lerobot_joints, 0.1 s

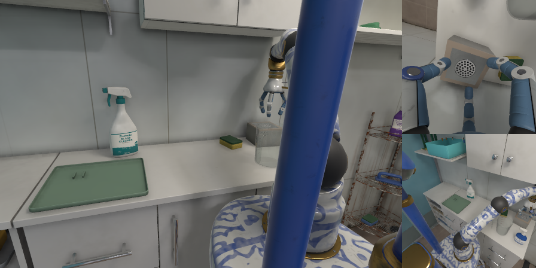R joints 28 43 2 53 -1 84 -101, 579 -267 158, 0 0 -100, 26 97 0, 70, tips 0 -43 147, 37 21 147, -37 21 147. Torso joints 448. Base. Camera -247 339 368, 90 -30 -32, -31 -95 3
{"j1.pos": 28.3, "j2.pos": 43.4, "j3.pos": 2.2, "j4.pos": 52.7, "j5.pos": -1.4, "j6.pos": 83.7, "j7.pos": -101.5, "grip.pos": 49, "thumb_x.pos": 0.0, "thumb_y.pos": -43.2, "thumb_z.pos": 146.7, "index_x.pos": 37.2, "index_y.pos": 21.2, "index_z.pos": 146.8, "middle_x.pos": -36.8, "middle_y.pos": 21.0, "middle_z.pos": 146.7, "t1.pos": 447.9, "forward.pos": 0.0, "left.pos": 0.0, "turn_left.pos": 0.0}

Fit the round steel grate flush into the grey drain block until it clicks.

{"done": true}
